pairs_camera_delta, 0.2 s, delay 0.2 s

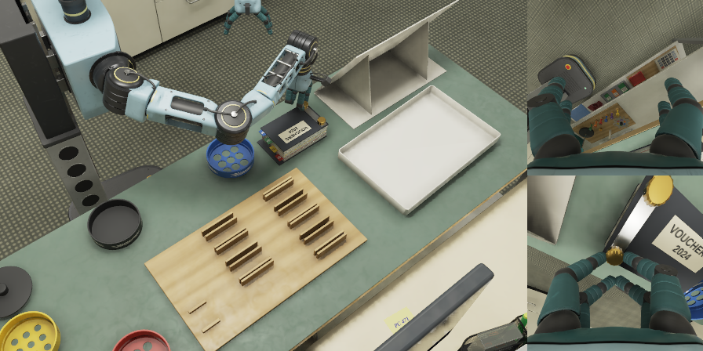R 104 -224 1655, 0 58 82, -36 76 -54, 19, tips 18 -18 131, 19 17 131, -19 7 127, -19 -6 128. L -51 -485 1807, 0 57 82, 100 0 1, 112, tips 19 72 127, 19 -72 127, -19 -72 127, -19 73 127. Base. Camera 1297, 0 -58 -81

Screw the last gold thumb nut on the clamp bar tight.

R: position x=-1 y=+2 z=-7 rotation rx=+0.0 ry=-11.0 rz=-15.3 grip=+2 thumb thumb_x=+0 thumb_y=-2 thumb_z=+0 index index_x=+0 index_y=+2 index_z=+0 middle middle_x=+0 middle_y=+1 middle_z=+0 ring ring_x=+0 ring_y=-1 ring_z=+0 | L: position x=+0 y=+0 z=+0 thumb thumb_x=+0 thumb_y=+1 thumb_z=+0 index index_x=+0 index_y=+0 index_z=+0 middle middle_x=+0 middle_y=+0 middle_z=+0 ring ring_x=+0 ring_y=+0 ring_z=+0 | base forward=+0 left=+0 turn_left=+0.0
